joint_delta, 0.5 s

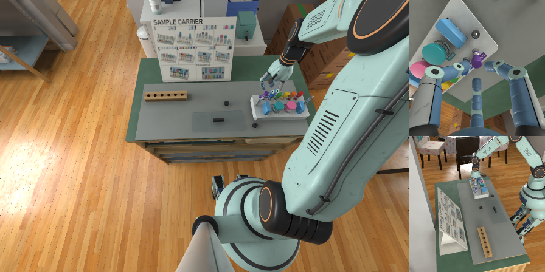R joints 15 26 98 3 49 -33, 478 -133 954, 0 0 -100, 96 28 0, 30, tips 0 -23 147, 20 12 147, -20 11 147. Torso joints 270. Base. Camera 29 208 1493, 36 -2 -93, -4 -100 0

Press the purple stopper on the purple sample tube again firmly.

R499524515501461500501t500499500i500499500m500500500 B500500500
